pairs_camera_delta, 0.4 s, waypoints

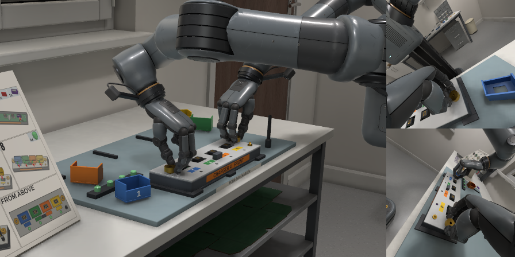R 108 16 1571, -3 97 25, -68 16 -71, 16, tips 16 35 122, 25 67 124, 6 67 124, -13 42 57. L -43 74 1333, -3 97 25, -91 -13 39, 2, tips 6 -40 120, 25 -63 125, 6 -54 123, -14 -43 56. Base. Camera 476, 4 -97 -26

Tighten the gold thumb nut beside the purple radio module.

R: position x=-2 y=-4 z=+0 rotation rx=+1.3 ry=-24.3 rz=-6.6 grip=+6 thumb thumb_x=+0 thumb_y=-4 thumb_z=+0 index index_x=+0 index_y=+3 index_z=+0 middle middle_x=+0 middle_y=+3 middle_z=+0 ring ring_x=+0 ring_y=-1 ring_z=+1 | L: position x=-4 y=+2 z=-2 rotation rx=+0.0 ry=-0.4 rz=+0.2 grip=+4 thumb thumb_x=+12 thumb_y=+6 thumb_z=+3 index index_x=+0 index_y=+5 index_z=-1 middle middle_x=+0 middle_y=-3 middle_z=+1 ring ring_x=+0 ring_y=+1 ring_z=+2 | base forward=+0 left=+0 turn_left=+0.0
